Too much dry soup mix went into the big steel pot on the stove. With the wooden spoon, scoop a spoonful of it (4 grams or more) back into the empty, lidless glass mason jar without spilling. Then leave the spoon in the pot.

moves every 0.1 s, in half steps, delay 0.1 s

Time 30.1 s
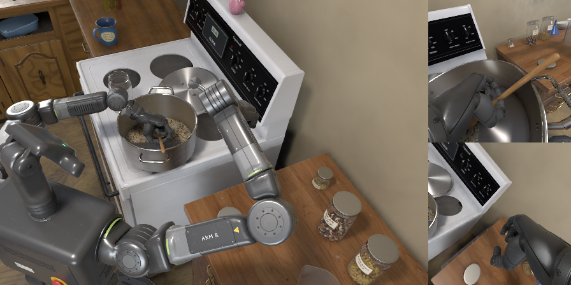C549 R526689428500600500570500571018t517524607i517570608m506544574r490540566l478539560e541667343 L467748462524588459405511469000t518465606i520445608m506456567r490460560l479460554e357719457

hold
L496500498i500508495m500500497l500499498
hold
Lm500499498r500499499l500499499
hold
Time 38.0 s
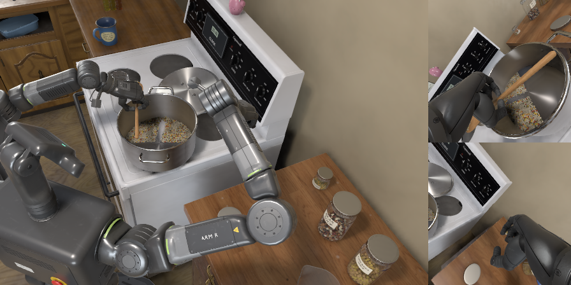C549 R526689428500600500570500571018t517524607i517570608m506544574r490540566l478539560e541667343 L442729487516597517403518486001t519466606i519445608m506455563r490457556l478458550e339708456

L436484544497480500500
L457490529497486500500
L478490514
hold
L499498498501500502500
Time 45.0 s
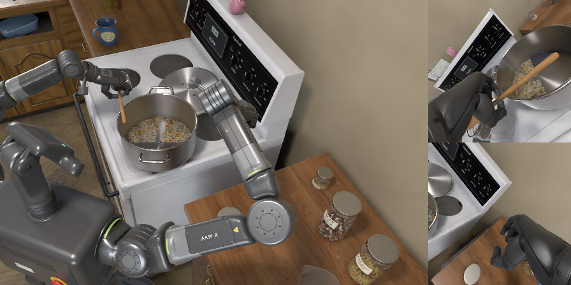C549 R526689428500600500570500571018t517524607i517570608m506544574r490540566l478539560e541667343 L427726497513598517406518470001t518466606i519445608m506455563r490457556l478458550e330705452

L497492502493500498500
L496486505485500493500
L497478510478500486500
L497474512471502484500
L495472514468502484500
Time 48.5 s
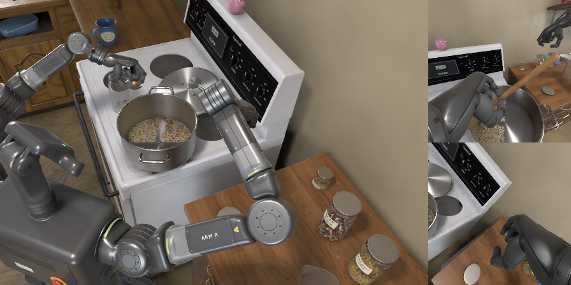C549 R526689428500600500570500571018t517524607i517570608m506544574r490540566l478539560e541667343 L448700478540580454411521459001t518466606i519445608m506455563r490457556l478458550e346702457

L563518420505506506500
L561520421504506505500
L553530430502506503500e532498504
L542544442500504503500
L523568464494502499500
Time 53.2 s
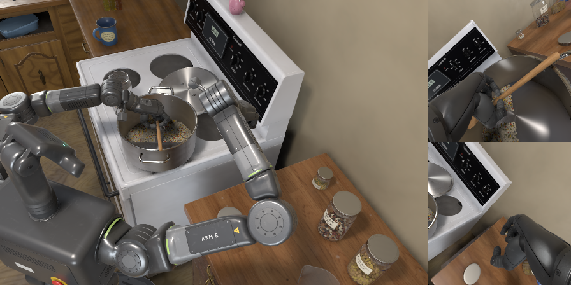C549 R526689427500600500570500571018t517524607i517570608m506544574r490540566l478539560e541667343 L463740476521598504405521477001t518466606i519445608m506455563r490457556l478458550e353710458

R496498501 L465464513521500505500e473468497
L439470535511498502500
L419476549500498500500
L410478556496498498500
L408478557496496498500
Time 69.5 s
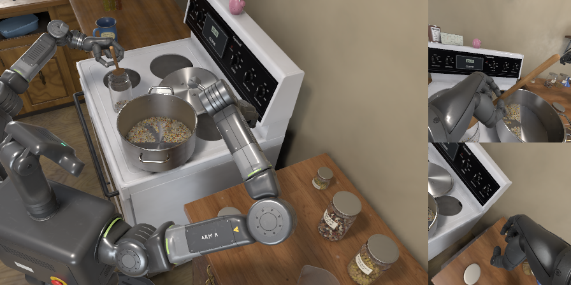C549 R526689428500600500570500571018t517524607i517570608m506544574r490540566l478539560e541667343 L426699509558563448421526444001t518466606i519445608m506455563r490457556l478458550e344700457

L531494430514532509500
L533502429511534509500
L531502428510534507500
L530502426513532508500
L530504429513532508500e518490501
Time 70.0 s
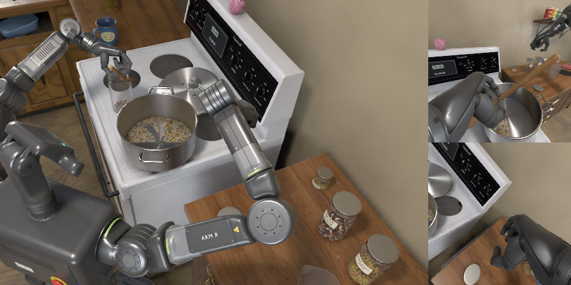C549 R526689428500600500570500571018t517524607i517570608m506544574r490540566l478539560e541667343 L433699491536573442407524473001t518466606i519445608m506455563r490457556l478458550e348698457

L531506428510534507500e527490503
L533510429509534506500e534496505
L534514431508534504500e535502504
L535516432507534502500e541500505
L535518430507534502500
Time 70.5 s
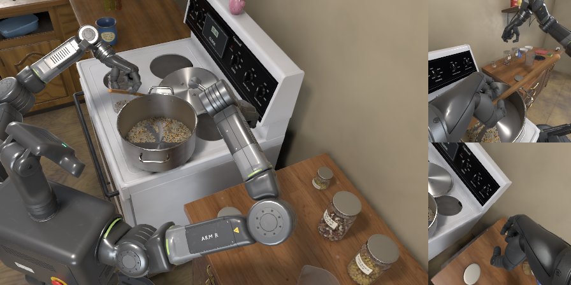C549 R526689428500600500570500571018t517524607i517570608m506544574r490540566l478539560e541667343 L442702472513580442402520505001t518466606i519445608m506455563r490457556l478458550e354696458

L533520434507534502500
L530528439505530504500
L523542451501524504500
L511568467494516505500
L501590484489506505500e500548500
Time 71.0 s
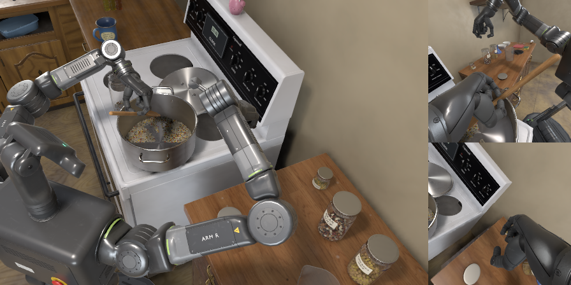C549 R527689428500600500570500571018t517524607i517570608m506544574r490540566l478539560e541667343 L450712456495582443406516532001t518466606i519445608m506455563r490457556l478458550e365699459

L494598495488500507500
L492598496488500507500
L496586495491500504500
L499570496494500502500
L499548498
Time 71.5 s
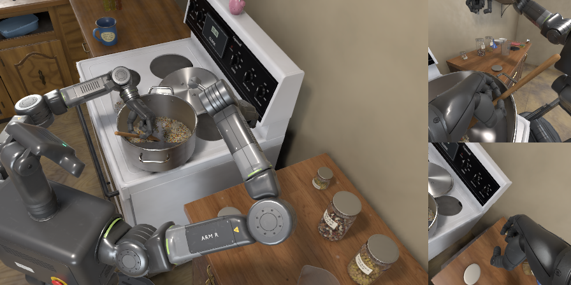C549 R526689428500600500570500571018t517524607i517570608m506544574r490540566l478539560e541667343 L449737455490576435406514531001t518466606i519445608m506455563r490457556l478458550e365713458

L497528500
L497512500
hold
L497498500
hold
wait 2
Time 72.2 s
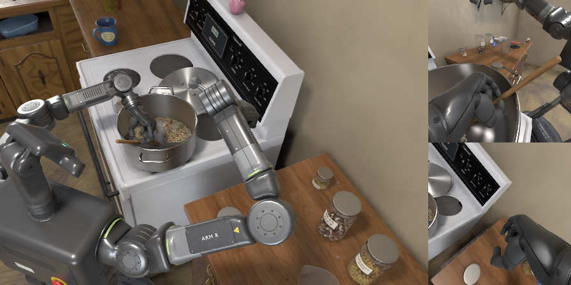C549 R526689428500600500570500571018t517524607i517570608m506544574r490540566l478539560e541667343 L449743455490575435406514531001t518466606i519445608m506455563r490457556l478458550e366718458

hold
L498502501503500498500
L501506504508500497500
L507514512512500493500
L510518520516500491500
L513520528516500491500
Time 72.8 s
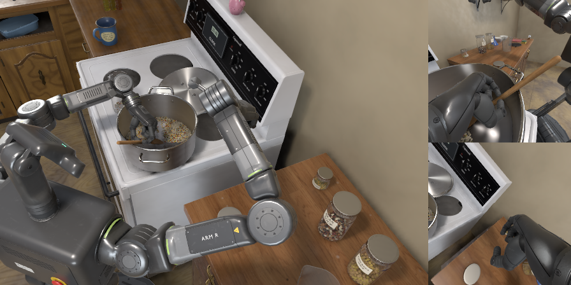C549 R526689428500600500570500571018t517524607i517570608m506544574r490540566l478539560e541667343 L451745457492580440407515532001t518466606i519445607m506455563r490457556l478458550e366718458

L514520532517500493500
L514520532517500493500
L515518534516500491500
L514518537514498492500
L517518537512498493500
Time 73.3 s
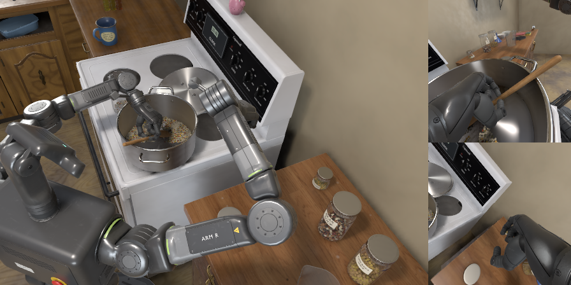C549 R526689428500600500570500571018t517524607i517570608m506544574r490540566l478539560e541667343 L455749467499588452408518535000t518466606i519445607m506455563r490457556l478458550e371718457

L518518539511500495500
L518516539511500495500
L515516534510500497500
L510512525508500497500
L506510518506500498500
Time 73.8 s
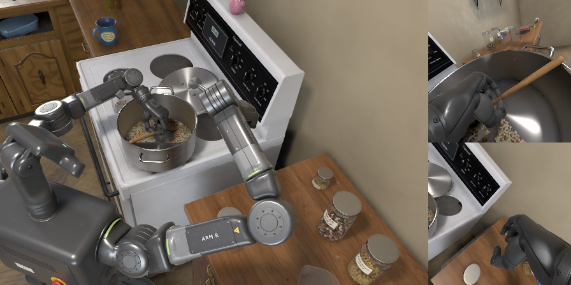C549 R527689428500600500570500571018t517524607i517570608m506544574r490540566l478539560e541667343 L461753476503592460409518536000t518465606i519445607m506455563r490457556l478458550e381716456

L502508513
L500504507
L500502503502498499500
hold
hold
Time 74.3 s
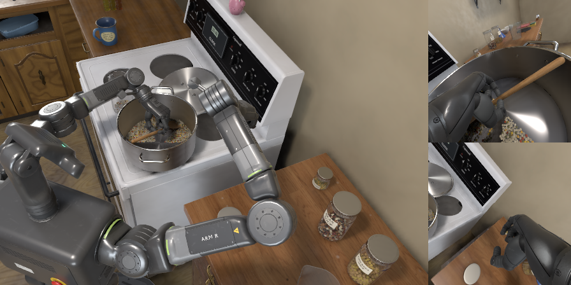C549 R526689427500600500570500571018t517524607i517570608m506544574r490540566l478539560e541667343 L461754478504592462409519537000t518465606i519445607m506455563r490457556l478458550e385716455

L500496500502500499500
L499488496503500498500
L496474491511500495500
L491460484519500491500
L487450479525498487500
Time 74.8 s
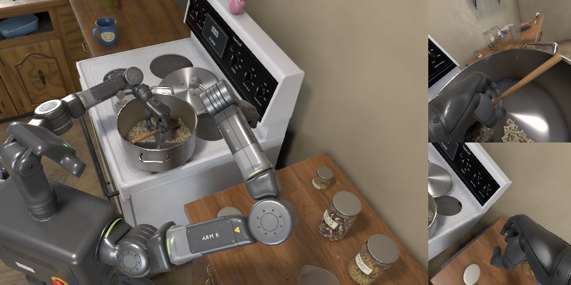C549 R527689428500600500570500571018t517524607i517570608m506544574r490540566l478539560e541667343 L462751478506594468409519538000t518466606i519445608m506455563r490457556l478458550e381716456

L487446479530500483500
L490448483531500482500e439480508
L492450486530500483500
L488456494527496486500
L482460503523492488500
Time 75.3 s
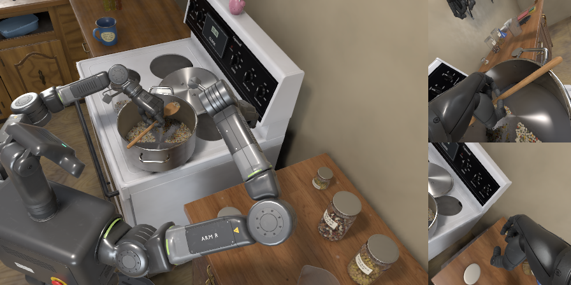C549 R526689428500600500570500571018t517524607i517570608m506544574r490540566l478539560e541667343 L460738474520598494412521543000t518466606i519445608m506455563r490457556l478458550e363712459

L467468516514482492500
L454478529505474496500
L446482534499468498500
L444484538497466500500
L444484538498464501500e442480488
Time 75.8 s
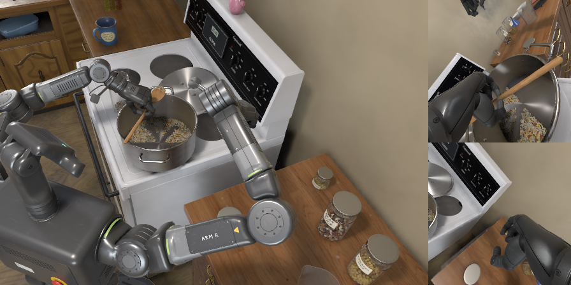C549 R526689428500600500570500571018t517524607i517570608m506544574r490540566l478539560e541667343 L450731482524597507405522524000t518466606i519445608m506455563r490457556l478458550e349709458

L444484538498464501500
L444484538497464500500
L444484538497466500500
L445486537498466501500
L447486536498466501500
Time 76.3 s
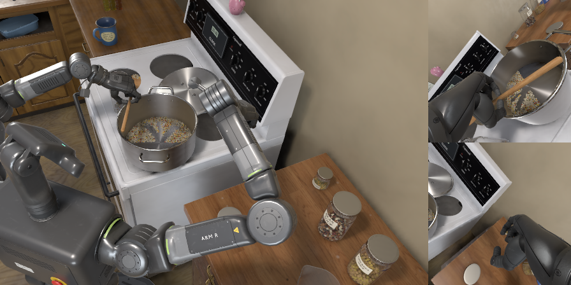C549 R526689428500600500570500571018t517524607i517570608m506544574r490540566l478539560e541667343 L435728493520597512403521492000t518466606i519445608m506455563r490457556l478458550e335705454

L458488528498474501500
L470490520500482500500t501492497i501509495
L484494509500490500500
hold
hold
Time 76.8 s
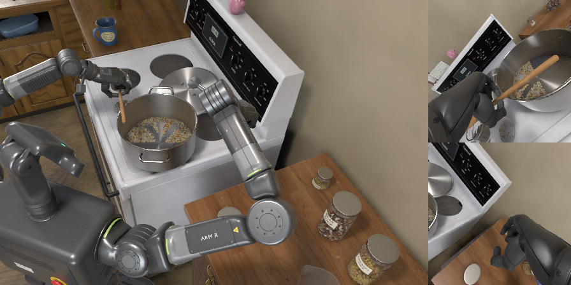C549 R526689428500600500570500571018t517524607i517570608m506544574r490540566l478539560e541667343 L427726499518597515406521474000t518466606i519445608m506455563r490457556l478458550e329703452

hold
hold
L500496497
hold
hold
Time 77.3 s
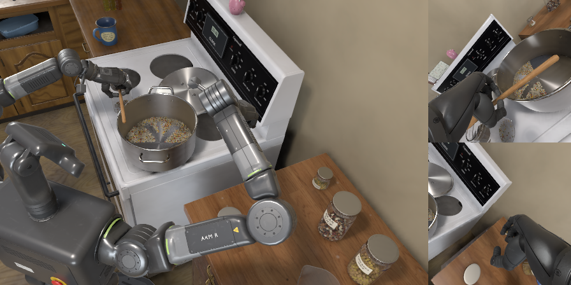C549 R526689428500600500570500571018t517524607i517570608m506544574r490540566l478539560e541667343 L428726498517597515406521474000t518466606i519445608m506455563r490457556l478458550e329703452

L499498498
hold
hold
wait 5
L498492501493500498500
L498486504485500493500
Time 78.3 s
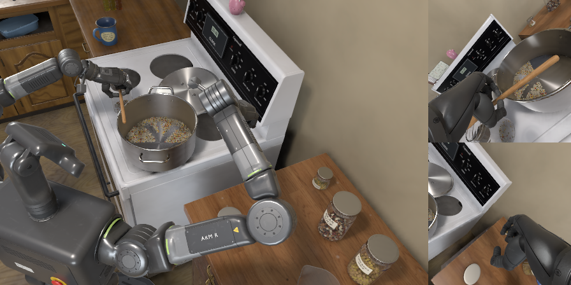C549 R526689428500600500570500571018t517524607i517570608m506544574r490540566l478539560e541667343 L428726499517597515406521474000t518466606i519445608m506455563r490457556l478458550e329703452

L496480508476500488500e507498502
L494478509469498485500
L494474509467498485500
L494474509467500485500
L495474511468498484500
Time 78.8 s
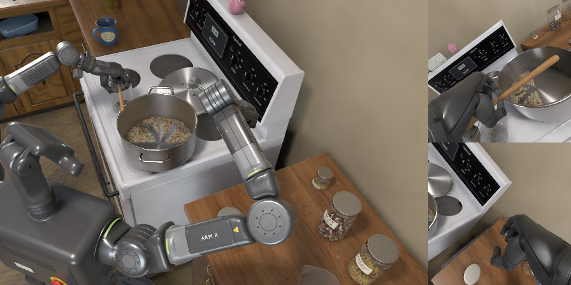C549 R526689428500600500570500571018t517524607i517570608m506544574r490540566l478539560e541667343 L427721500528596493408524468000t518466606i519445608m506455563r490457556l478458550e332703453

L495476514468496484500
L494476519470494482500
L492476523471492481500
L492476526471490481500
L491478529471488481500
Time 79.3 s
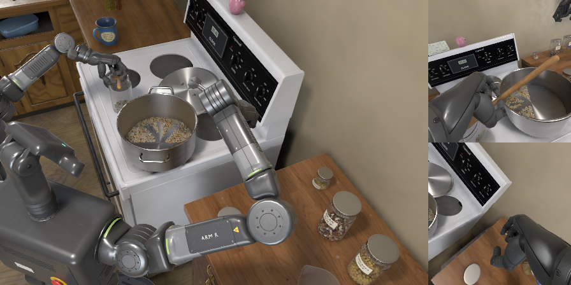C549 R526689428500600500570500571018t517524607i517570608m506544574r490540566l478539560e541667343 L427714504543584468414528457000t518466606i519445608m506455563r490457556l478458550e337705455

L493478528471488481500
L492478526471490481500
L492478526471490481500
L493478525471490481500
L494482519477490485500
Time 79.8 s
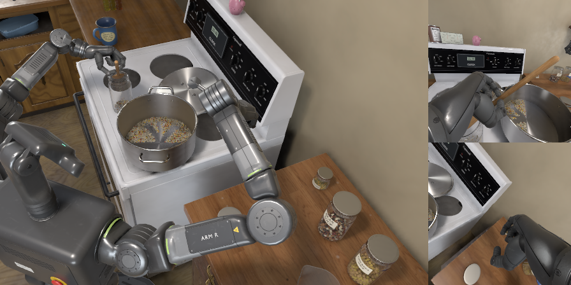C549 R526689428500600500570500571018t517524607i517570608m506544574r490540566l478539560e541667343 L426708511560564452424528441000t518466606i519445608m506455563r490457556l478458550e342708456

L497486512485492489500
L496492505492496493500
hold
L499498498
hold
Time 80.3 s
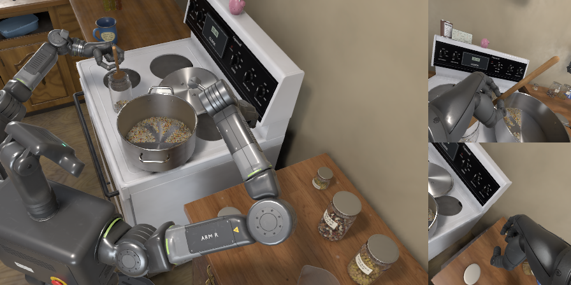C549 R526689428500600500570500571018t517524607i517570608m506544574r490540566l478539560e541667343 L425705514568551448430527434000t518466606i519445608m506455563r490457556l478458550e344709457

L499494496
L501478487505504504500e494478499
L507460475510506507500e493468500
L527456456514502512500
L548464437513496515500
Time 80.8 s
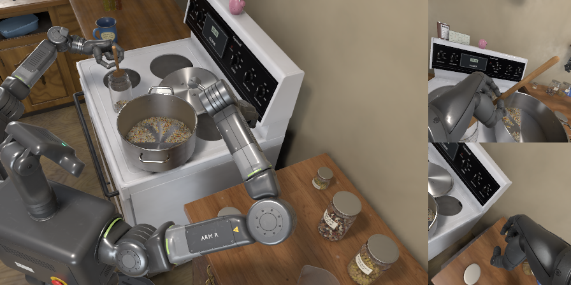C549 R526689428500600500570500571018t517524607i517570608m506544574r490540566l478539560e541667343 L426701512566555449428527436000t518466606i519445608m506455563r490457556l478458550e343705457

L564482428512490516500
L575496426511486515500
L580504427511484515500
L580504427509484513500e500460497
L580506427509482513500e512446499
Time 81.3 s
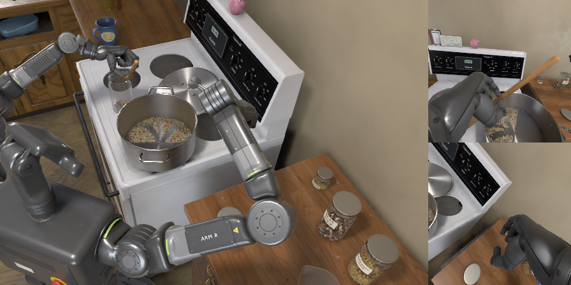C549 R526689428500600500570500571018t517524607i517570608m506544574r490540566l478539560e541667343 L443698495561569461430524433000t518466606i519445608m506455563r490457556l478458550e338700455

L580508429508480511500e527438500
L584512432505478511500
L584516436501476509500
L584518439500474507500
L584520439500472507500
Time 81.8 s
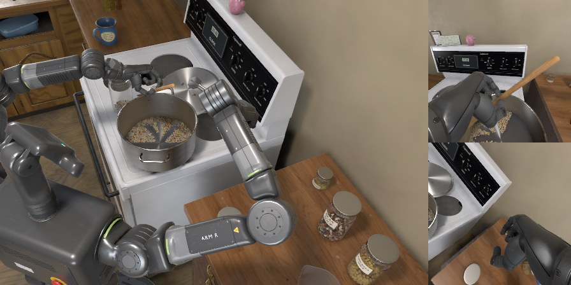C549 R526689428500600500570500571018t517524607i517570608m506544574r490540566l478539560e541667343 L466702478559578477441521422000t518466606i519445608m506455563r490457556l478458550e346685455

L576526445499474506500
L565538453498480501500
L537564473495488496500e545524507
L515590487493494490500e518558514
L502602496492498489500e501578519
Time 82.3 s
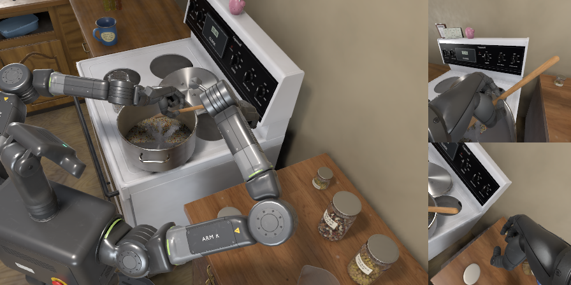C549 R527689427500600500570500571018t517524607i517570608m506544574r490540566l478539560e541667343 L485713465559579487456518412000t518466606i519445608m506455563r490457556l478458550e366681456

L500604497491500487500e501590514
L499588498493500490500e494580509
L498572497495500494500e498566504
L498548497e498542501
L497530500e500524500
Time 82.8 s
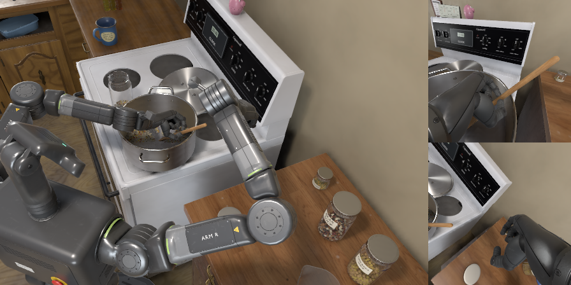C549 R526689428500600500570500571018t517524607i517570608m506544574r490540566l478539560e541667343 L486738464566573482458516410000t518466606i519445608m506455563r490457556l478458550e365702459

L496510501e500510500
Le500502500
hold
hold
hold
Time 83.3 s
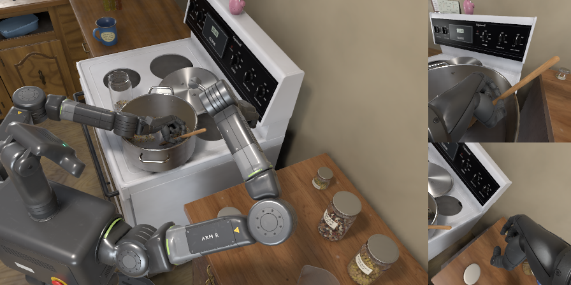C549 R526689428500600500570500571018t517524607i517570608m506544574r490540566l478539560e541667343 L486742464567572482459516410000t518466606i519445608m506455563r490457556l478458550e365705459

hold
hold
L496496501
hold
L497498500
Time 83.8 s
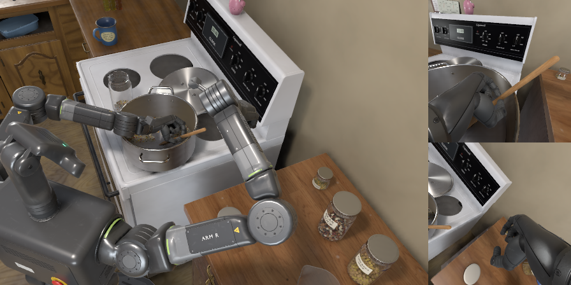C549 R526689428500600500570500571018t517524607i517570608m506544574r490540566l478539560e541667343 L486742464566572482459516410000t518466606i519445608m506455563r490457556l478458550e365705459

hold
hold
hold
L499498498
L497500500
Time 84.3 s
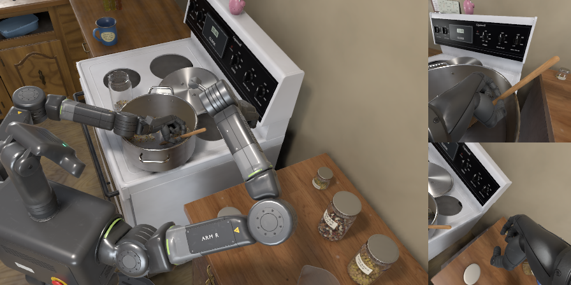C549 R526689428500600500570500571018t517524607i517570608m506544574r490540566l478539560e541667343 L486742464566572482459516410000t518466606i519445608m506455563r490457556l478458550e365705459

L494504502504500502500
L488510507506500508500
L480516510509500513500
L475520516512500516500
L471522518512500516500
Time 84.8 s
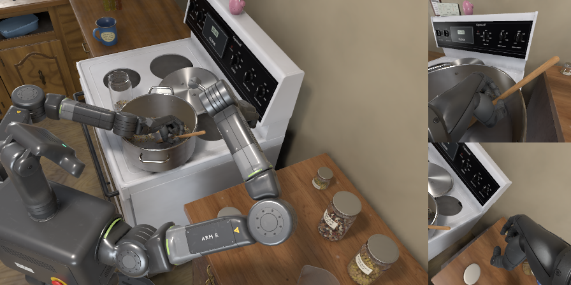C549 R526689428500600500570500571018t517524607i517570608m506544574r490540566l478539560e541667343 L483745467562578486457518411000t518465606i519445608m506455563r490457556l478458550e365704459

L468522521511500515500
L465522520509500516500
L465522523508498514500
L463520524508498511500
L463520524508500511500t500493498i502509494
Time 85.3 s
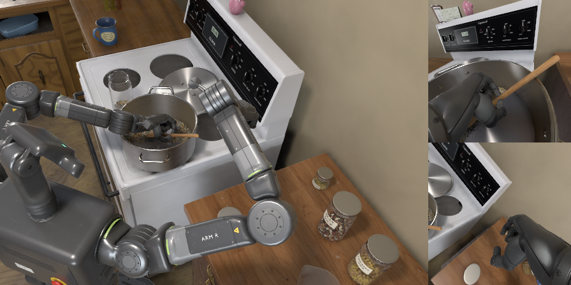C549 R526689427500600500570500571018t517524607i517570608m506544574r490540566l478539560e541667343 L475749473551586494456520413000t518465606i519445608m506455563r490457556l478458550e361700459

L462520525505500511500
L463518524504500509500
L468516521505500506500
L475514516505500506500
L481512509
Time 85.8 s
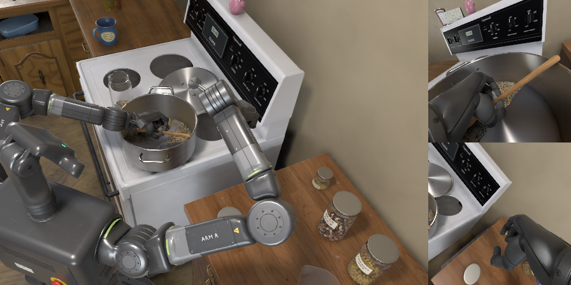C549 R526689428500600500570500571018t517524607i517570608m506544574r490540566l478539560e541667343 L466753479545589499454522414000t518465606i520445607m506455563r490457556l478458550e355699459

L486510505
L492508503500500503500
hold
hold
L496506501
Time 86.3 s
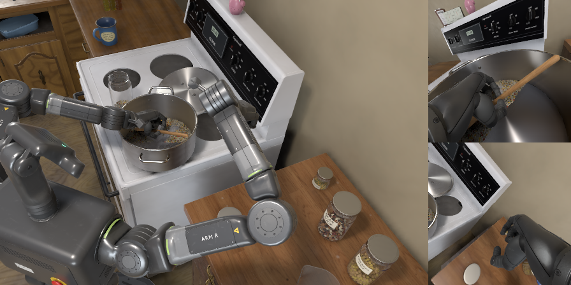C549 R526689427500600500570500571018t517524607i517570608m506544574r490540566l478539560e541667343 L464753480543590499453522414000t519465606i520445607m506455563r490457556l478458550e354699458

L494506502
hold
hold
hold
L496502501
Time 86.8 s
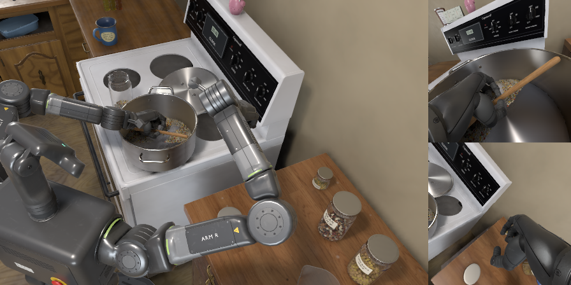C549 R526689428500600500570500571018t517524607i517570608m506544574r490540566l478539560e541667343 L464754480542591499453521414000t518465606i520445608m506455563r490457556l478458550e354699458

L494502502
hold
hold
hold
L494496499501498502500
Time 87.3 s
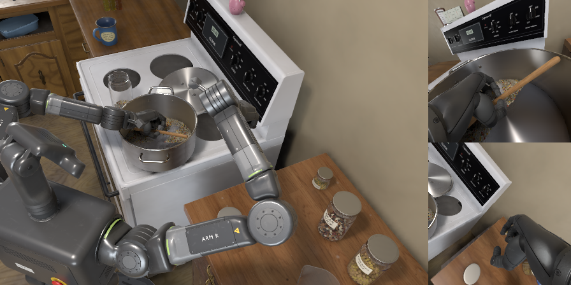C549 R527689427500600500570500571018t517524607i517570608m506544574r490540566l478539560e541667343 L464754480542591499453521414000t518465606i520445608m506455563r490457556l478458550e353699458

L496486495504498505500
L503470490508500511500
L509454486514502519500
L513446483519500526500e551430492
L515444484521500529500
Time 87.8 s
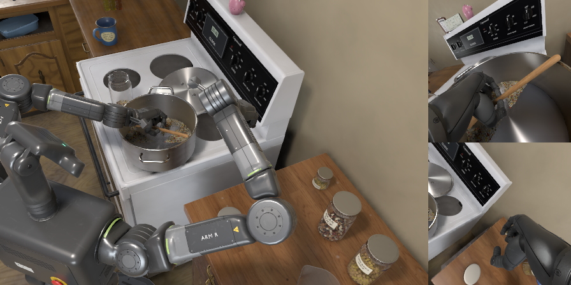C549 R526689428500600500570500571018t517524607i517570608m506544574r490540566l478539560e541667343 L464748479532594506451522416001t518466607i520445608m506455563r490457556l478458550e357693458

L515444487522500531500
L510450490522502531500
L492456499518508524500
L471464511512516516500
L444472526506526508500
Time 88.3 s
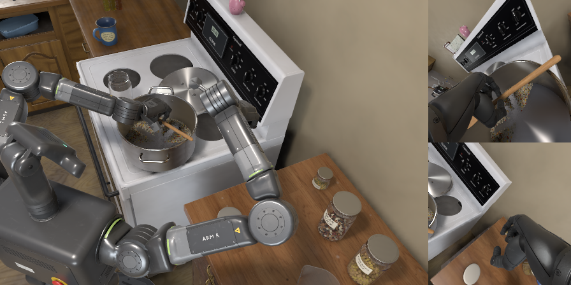C549 R527689428500600500570500571018t517524607i517570608m506544574r490540566l478539560e541667343 L465735478509597523442524423001t518466607i520445608m506455563r490457556l478458550e369677454

L427480536501534502500e400498496
L418482540496538498500e391504490
L419484539496538498500e395508485
L421482541498538497500
L422484539499538498500
